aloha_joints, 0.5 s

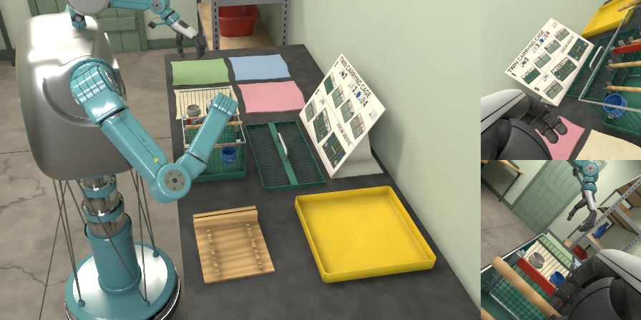R joints 31 39 -30 117 82 -68 -35, 398 -95 995, 5 30 -95, 17 94 30, 7, tips 15 36 124, 22 57 125, 4 57 125. L joints 66 84 -66 114 94 -46 -13, 446 340 1043, 7 -5 -100, -78 62 -8, 56, tips 15 -12 125, 21 -82 126, 4 -82 126. Torso joints 363. Base. Camera 26 -1385 1855, 27 75 -60, 94 -34 -1
[1.159, 1.475, -1.157, 1.995, 1.644, -0.796, -0.228, 0.58, 0.015, -0.012, 0.125, 0.021, -0.082, 0.126, 0.004, -0.082, 0.126, 0.542, 0.682, -0.530, 2.042, 1.426, -1.188, -0.617, 0.07, 0.015, 0.036, 0.124, 0.022, 0.057, 0.125, 0.004, 0.057, 0.125, 0.363, 0.000, 0.000, 0.000]

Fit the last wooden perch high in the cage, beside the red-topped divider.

[1.159, 1.475, -1.157, 1.995, 1.645, -0.795, -0.228, 0.58, 0.015, -0.012, 0.125, 0.021, -0.082, 0.126, 0.004, -0.082, 0.126, 0.600, 0.463, -0.676, 1.934, 1.235, -1.109, -0.549, 0.00, 0.017, 0.053, 0.118, 0.021, 0.046, 0.121, 0.004, 0.050, 0.122, 0.363, 0.000, 0.000, 0.000]
